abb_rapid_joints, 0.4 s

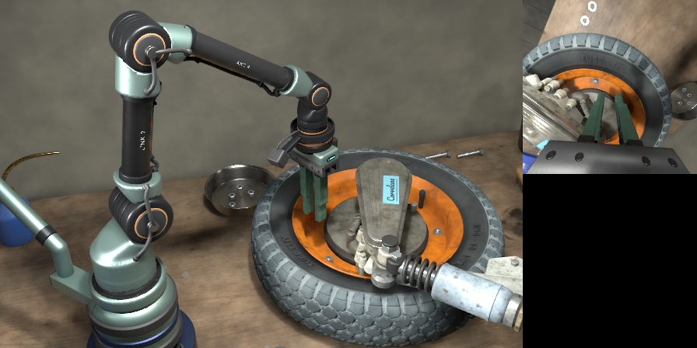R joints 24 4 123 54 -9, 310 -138 160, 0 0 -100, 25 97 0, 19. Camera -546 -686 971, 64 49 -58, 58 -82 -6
MoveAbsJ [24.0,3.5,122.6,53.7,-9.3], vmax, fine, tool0;
g_MoveTo 19.3;

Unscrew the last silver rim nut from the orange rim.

MoveAbsJ [30.8,10.7,123.1,46.2,-13.6], vmax, fine, tool0;
